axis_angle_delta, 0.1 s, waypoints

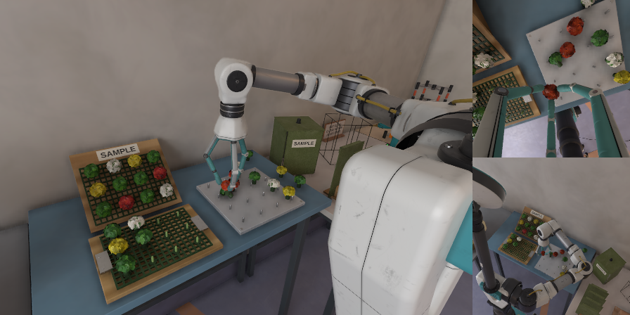R 483 -51 929, 0 0 -100, -77 -64 0, 31, tips 0 -24 198, 18 11 199, -18 10 199. Base. Camera -32 310 1345, 71 -53 -47, -57 -82 6

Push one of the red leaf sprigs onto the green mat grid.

position: -2.9 10.3 0.1; rotation: 0.97 0.14 -0.22 0.2; gripper: 1.5; thumb: 0.0 0.8 -0.2; index: -1.0 -0.7 -0.3; middle: 1.1 -0.6 -0.4
base: 0.0 -0.1 0.0
